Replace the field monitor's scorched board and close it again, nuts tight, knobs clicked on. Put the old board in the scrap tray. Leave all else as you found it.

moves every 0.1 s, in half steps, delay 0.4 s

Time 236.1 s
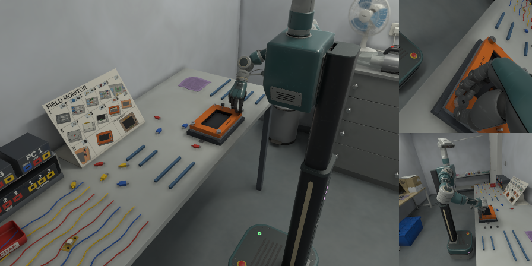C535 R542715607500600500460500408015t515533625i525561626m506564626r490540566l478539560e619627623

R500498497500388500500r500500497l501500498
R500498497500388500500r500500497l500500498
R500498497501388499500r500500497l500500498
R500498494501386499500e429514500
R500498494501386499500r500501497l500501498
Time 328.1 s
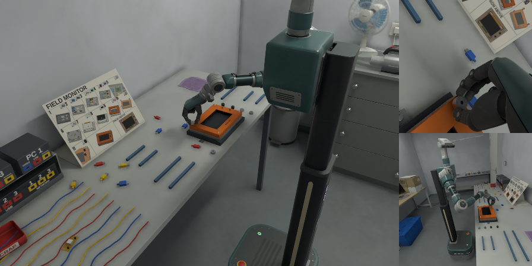C535 R485714579499600500400499507015t515531625i524561626m506563625r490540566l479539559e589671602

R500500497500474500500r500500497
R501500499500434500500t501513496r500500497l500500498
R501498499500410500500r500500497l500500498e482446549
R503498497500406500500t501515496i498493498m499494498l500500498e465440547
R501498496500406500500t501516495i498491497m499493497r500501497l500501498e448432544
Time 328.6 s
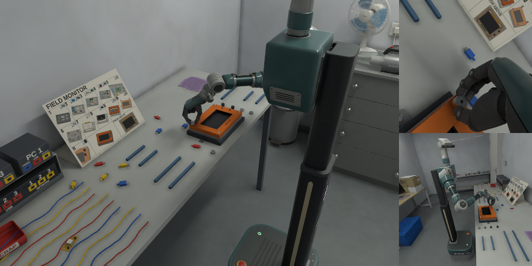C535 R485715579500600501400500506013t515533624i524561625m506562625r490540562l479540556e589670603

R501498499500406500500m500492497l500501498
R501498499499406499500t501516494
R500498497499400499500r500501499l500501499
R500498497500394500500
R501498496500388500500
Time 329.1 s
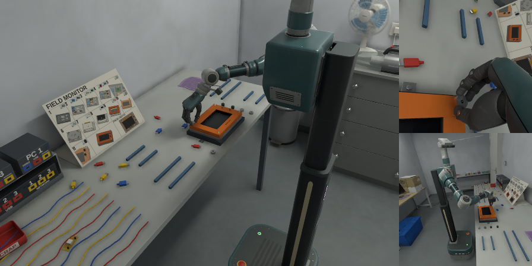C535 R485714579499600501426500433012t516534624i524561625m506562625r490541558l479541553e579655614

R501498496500386500500r499501499
R501498496500386500500e398472457
R500498497503388500500
R500498497503388500500
R501498496501386499500
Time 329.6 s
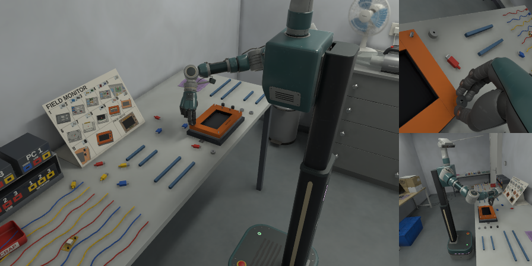C535 R485714579499600499522499402012t515534624i524561625m506562625r490542557l478542551e555652607

R501498496501386499500e441464464
R501500496503386500500e450452478
R501500499501412501500e466454490
R501498499500456500500
hold
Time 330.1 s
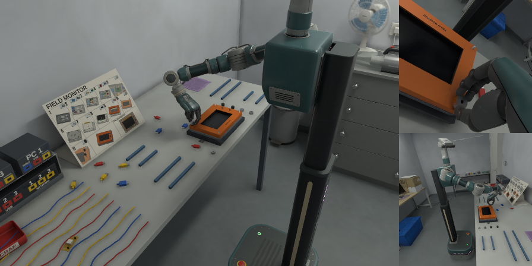C535 R485714578500600498595500468012t515534624i524561625m506561625r490542556l478542551e536644596

R501500499
hold
R501496499
R501488499
R498480493500520500500
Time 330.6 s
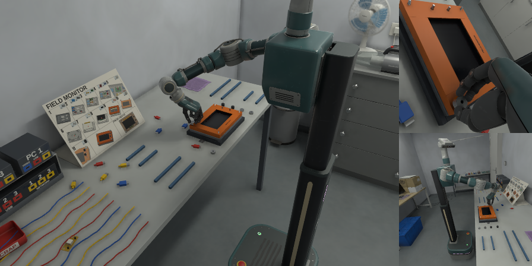C535 R485714578500600498600501508012t515534624i524561625m506561625r490542556l478542551e532638595

R494472486500556500500
R485476475500582500500
R475488463500592500500t503516495r500501499e503512497
R470498453500594500500e507514498
R469500452500596500500e516518507
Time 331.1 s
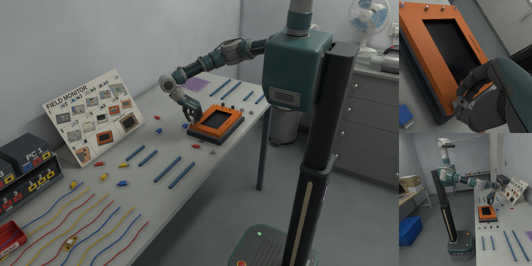C535 R484709577499600498598500482012t515534624i524561625m506561625r490542556l478542551e532638596

R470502456500596500500e529522516
R473508459501594501500e539526523
R478518465500594503500e549528529
R486528476500596503500e561530535
R492538488499596501500e571532536
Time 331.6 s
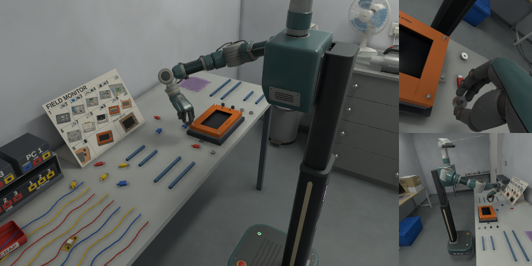C535 R476709567500600499557499418012t516534624i524561625m506561625r490543556l478542551e536642598

R498544493500594503500
R500550494500594503500
R501554496501596501500
R501546496500576503500
R503530494499544504500e531528496
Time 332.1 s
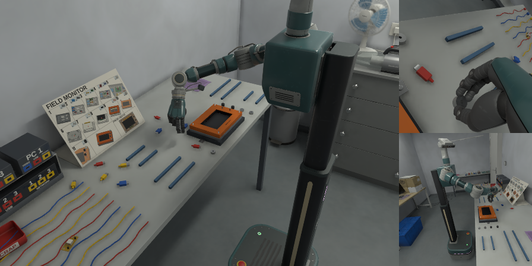C535 R472717562500600500474500403012t516534624i524561625m506561625r490543556l478542551e552650606

R501518496500518503500e518524492
R503514497501506501500
R500510497
hold
hold
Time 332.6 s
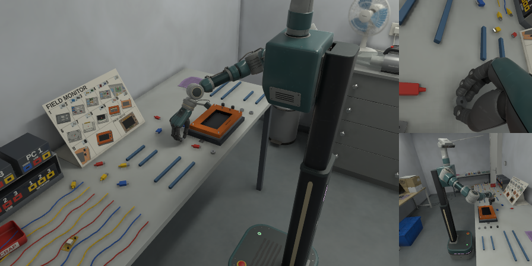C535 R472727562500600499427499431012t516534624i524561625m506561625r490543556l478542551e562656607

R501500499
hold
Rt500508498i499496499m500497499
Rt500499500i500499500m500499500
Ri500501500m500501500
Rt500499500i500502500m500502500
Rt500499500i500503500m500503500
Rt500498500i500503500m500503500
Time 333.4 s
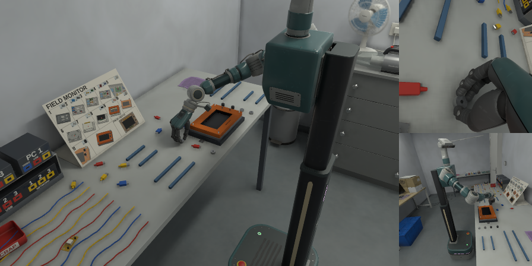C535 R472728562499600500427499432013t516533624i524561625m506561625r490543556l478542551e562657607

Rt500493500i500506500m500507500r500499504l501498502
Rt500494500m500505500l501498503
Ri499503500r500498507l500498506
hold
Rr500500503
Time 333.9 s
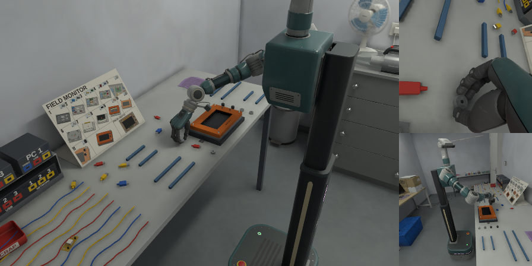C535 R472728562499600500427499432020t516530624i524565625m506565625r490543556l478542551e562657607

Rr500500502l501500502
Rr500500502
Rl501500502
Rr500500501
R500480497500506500500t500494500i500506500m500505500
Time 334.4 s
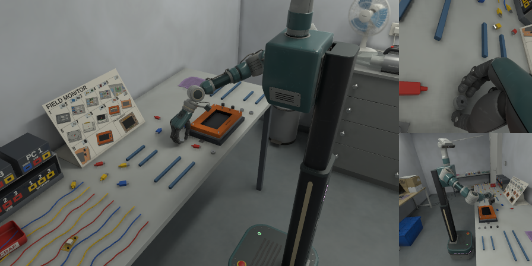C535 R472728562499600500427499432029t515524624i523569625m506569625r490541565l479539559e562657607

R500446497500516500500t500493500i500507500m500507500
R510418501500530500500
R523406505500542500500
R547420514501552499500
R576450527501560499500
R596478535500560500500
R603492536499556501500
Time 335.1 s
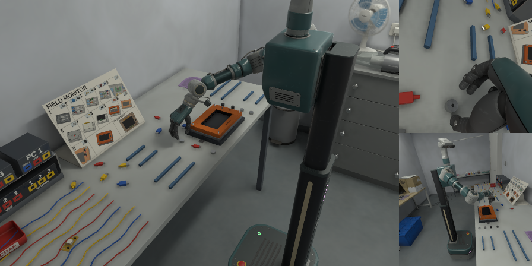C535 R474716563499600500417499444042t515518624i523576625m506576625r490541566l479539560e567653612

R605498537500552500500
R605502537500550497500
R602502537500550497500
R602502537500550500500e592464504
R595510533500550500500
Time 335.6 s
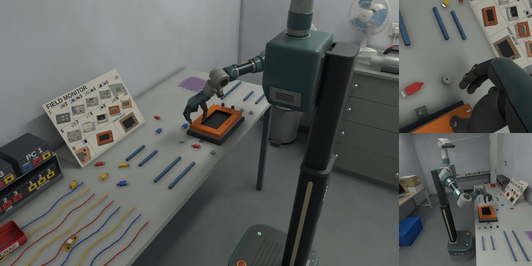C535 R498707573499600501400499496043t515518624i523576625m506576625r490541566l479539560e594653617

R580524528501550499500
R554530518501542499500
R530522509500524500500
R514510502499510499500
hold
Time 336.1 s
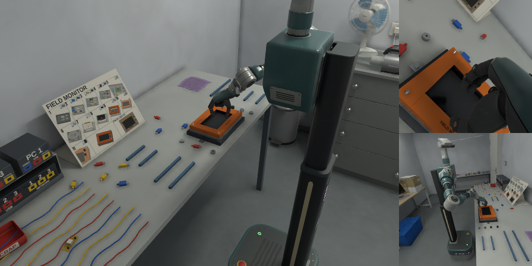C535 R522708582499600501407499537043t515518624i523576625m506576625r490541566l479539560e615647617

hold
R500500497
hold
hold
hold
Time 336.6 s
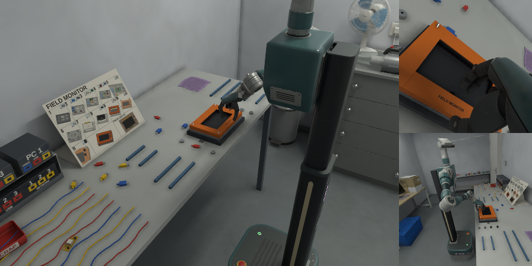C535 R528712585500600501414500551043t515518624i523576625m506576625r490541566l479539560e618647616

R500500497
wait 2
R501512496
R503524494
R503524497
R501518499
R500516497
R500514497
hold
